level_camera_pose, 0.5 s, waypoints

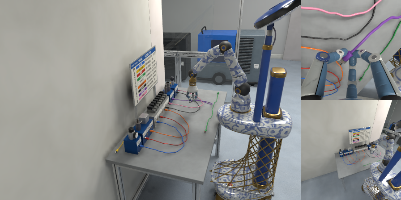R 298 979 1877, 0 100 -1, 85 -1 -53, 7, tips 0 -17 147, 8 7 145, -2 7 142. Base. Camera 1928, -3 45 89, 100 7 0
R575745719500600499585499447007t500500500i500500500m500500500 B500500500

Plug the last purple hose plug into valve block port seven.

R572746720500600499579500438032t500532478i466479467m525480474
